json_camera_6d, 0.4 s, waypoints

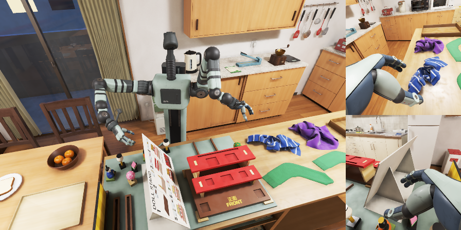R -228 131 998, 77 40 50, 20 59 -78, 64, tips 13 1 105, 20 77 105, 5 77 105, -9 33 56. L 460 7 1067, 51 85 14, -64 49 -59, 66, tips 13 0 105, 20 -78 105, 5 -79 105, -9 -34 55. Base. Camera 942, -3 -79 -62
{"right": {"position": [-0.228, 0.131, 0.998], "rotation": [0.610, -0.702, -0.369, 0.203, 0.588, -0.783], "gripper": 0.064, "thumb": [0.013, 0.001, 0.105], "index": [0.020, 0.077, 0.105], "middle": [0.005, 0.077, 0.105], "ring": [-0.009, 0.033, 0.056]}, "left": {"position": [0.460, 0.007, 1.067], "rotation": [0.567, -0.210, -0.796, -0.643, 0.491, -0.588], "gripper": 0.066, "thumb": [0.013, 0.000, 0.105], "index": [0.020, -0.078, 0.105], "middle": [0.005, -0.079, 0.105], "ring": [-0.009, -0.034, 0.055]}, "base": [0.000, 0.000, 0.000]}

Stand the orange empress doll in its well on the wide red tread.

{"right": {"position": [-0.216, 0.196, 1.058], "rotation": [0.621, -0.784, -0.001, 0.605, 0.480, -0.636], "gripper": 0.064, "thumb": [0.013, 0.001, 0.104], "index": [0.020, 0.077, 0.105], "middle": [0.005, 0.077, 0.105], "ring": [-0.009, 0.033, 0.056]}, "left": {"position": [0.460, 0.007, 1.067], "rotation": [0.568, -0.210, -0.796, -0.643, 0.491, -0.588], "gripper": 0.066, "thumb": [0.013, 0.000, 0.105], "index": [0.020, -0.079, 0.105], "middle": [0.005, -0.079, 0.105], "ring": [-0.009, -0.034, 0.055]}, "base": [0.000, 0.000, 0.000]}
